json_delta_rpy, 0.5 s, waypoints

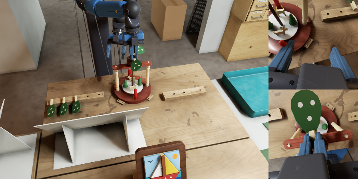R 570 222 1126, 18 2 -98, 12 -99 0, 11. L 412 127 1020, 64 -18 -74, -27 -96 0, 78. Base. Camera 1407 154 1735, -71 6 -71, 8 100 0

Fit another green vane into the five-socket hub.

{"right": {"position": {"x": 0.2, "y": -0.7, "z": -9.7}, "grip": 0.00}, "left": {"position": {"x": 0.0, "y": -0.2, "z": 0.1}}, "base": {"forward": 0.0, "left": 0.1, "turn_left": 0.0}}
